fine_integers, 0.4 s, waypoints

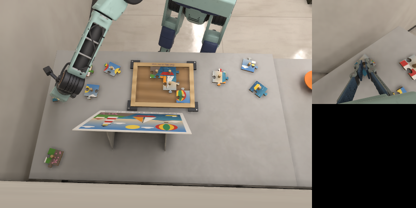R 668 -409 36, 0 -60 -80, -100 0 -1, 10. Base. Camera 847 142 895, -32 -15 -94, -39 92 -1
66805,-40905,3639,18493,-18575,6252,1024,0,0,0

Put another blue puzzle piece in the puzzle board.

65954,-39172,8103,19581,-17653,6667,0,1,0,0
